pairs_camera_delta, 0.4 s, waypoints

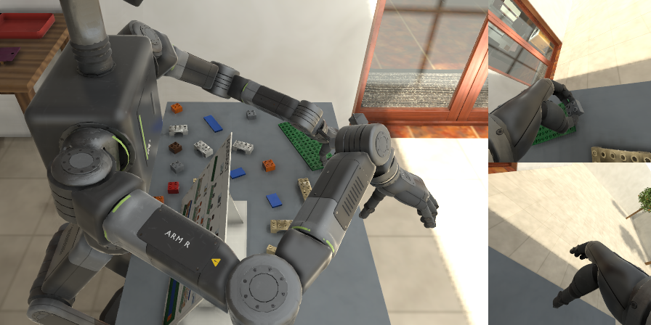R 300 102 828, 0 73 68, 100 -1 1, 96, tips 15 -12 123, 21 106 124, 4 106 125, -13 107 122, -28 104 102. L 264 -6 1265, 0 73 69, -87 34 -36, 26, tips 15 -27 124, 23 -68 125, 6 -68 125, -10 -41 57, -22 -41 51. Base. Camera 1688, 0 -73 -69

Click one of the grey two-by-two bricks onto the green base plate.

R: position x=+0 y=-1 z=+0 | L: position x=-13 y=-38 z=+64 rotation rx=-0.3 ry=+5.1 rz=+4.9 grip=-14 thumb thumb_x=+2 thumb_y=-29 thumb_z=-11 index index_x=-2 index_y=+16 index_z=-5 middle middle_x=+0 middle_y=+16 middle_z=-6 ring ring_x=+0 ring_y=-2 ring_z=-1 little little_x=+0 little_y=-1 little_z=+0 | base forward=+0 left=+0 turn_left=+0.0
